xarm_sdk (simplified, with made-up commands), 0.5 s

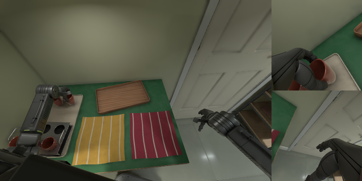R 480 -239 107, 0 0 -100, 99 -14 0, 81, tips 13 -11 103, 20 89 104, 5 90 105, -9 33 56, -18 33 50. L 463 551 74, 0 0 -100, -87 -49 0, 48, tips 13 -8 105, 20 -69 105, 5 -69 105, -8 -34 53, -18 -33 48. Base. Head 14 50. Camera 128 20 683, 62 16 -76, 25 -97 0
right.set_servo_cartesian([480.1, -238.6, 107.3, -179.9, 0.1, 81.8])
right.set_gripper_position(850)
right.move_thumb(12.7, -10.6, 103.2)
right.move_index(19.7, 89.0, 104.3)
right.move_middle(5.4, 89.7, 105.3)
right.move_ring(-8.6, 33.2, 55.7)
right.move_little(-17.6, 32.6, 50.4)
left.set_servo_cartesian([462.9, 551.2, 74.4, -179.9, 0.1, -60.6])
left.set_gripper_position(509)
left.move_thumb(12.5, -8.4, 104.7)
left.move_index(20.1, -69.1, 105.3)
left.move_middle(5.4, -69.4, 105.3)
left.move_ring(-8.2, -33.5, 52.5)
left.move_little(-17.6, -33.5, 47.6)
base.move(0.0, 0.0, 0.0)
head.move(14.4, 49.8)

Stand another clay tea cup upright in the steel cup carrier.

right.set_servo_cartesian([480.1, -238.7, 107.3, -179.9, 0.0, 81.8])
right.move_thumb(12.5, -10.3, 103.3)
right.move_index(19.8, 89.0, 104.3)
right.move_middle(5.5, 89.7, 105.3)
right.move_ring(-8.7, 33.3, 55.6)
right.move_little(-17.3, 32.6, 50.3)
left.set_servo_cartesian([415.8, 536.4, 129.1, -180.1, -0.3, -60.6])
left.set_gripper_position(349)
left.move_thumb(13.6, -20.5, 103.7)
left.move_index(19.7, -63.3, 104.7)
left.move_middle(5.4, -62.5, 104.3)
left.move_ring(-8.2, -33.5, 48.8)
left.move_little(-17.8, -33.8, 43.9)
base.move(0.1, 0.0, 0.0)
